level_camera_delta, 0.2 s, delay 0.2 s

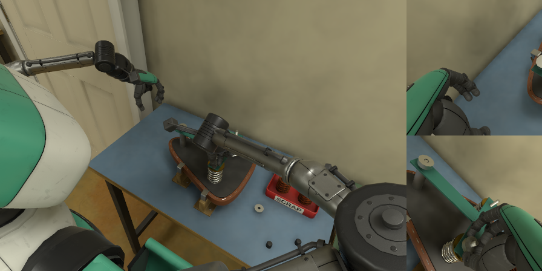R 49 543 476, 1 100 -1, 37 0 93, 6, tips 16 31 124, 23 67 125, 5 35 113, -10 40 64, -21 39 58. L -164 514 696, 0 100 1, -71 1 -71, 50, tips 15 -14 124, 24 -79 126, 7 -79 125, -10 -40 66, -22 -39 60. Base. Camera 1514, 2 69 73, 100 -2 0

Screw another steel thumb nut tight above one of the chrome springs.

R499498509500527500494t503534486i498484496m500502505r500500496l500500497 L500502503500500500501t500501500i500500500m500500500r500500499l500500500
